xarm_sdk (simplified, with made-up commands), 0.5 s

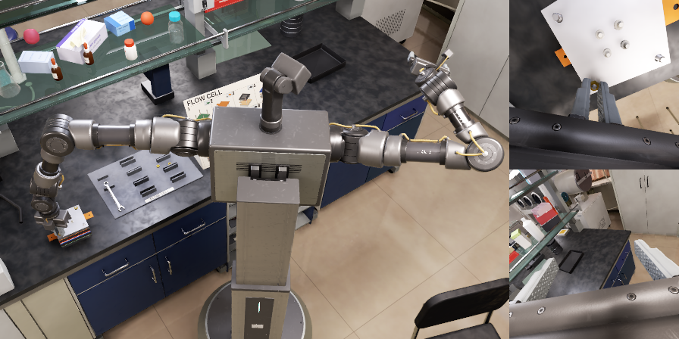R 404 -540 644, 93 -22 -29, -28 -94 -18, 110. L 8 758 89, 0 0 -100, -10 -100 0, 12. Base. Camera -1045 56 1710, 65 -1 -76, 3 -100 3
right.set_servo_cartesian([404.1, -539.8, 643.9, -148.8, -70.2, -46.2])
right.set_gripper_position(850)
left.set_servo_cartesian([7.9, 757.6, 88.9, -180.0, 0.0, -5.6])
left.set_gripper_position(92)
base.move(0.0, 0.0, 0.0)

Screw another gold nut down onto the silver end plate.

right.set_servo_cartesian([404.2, -540.3, 643.7, -148.8, -70.2, -46.3])
left.set_servo_cartesian([7.7, 756.7, 87.8, -180.0, -0.1, -69.6])
left.set_gripper_position(83)
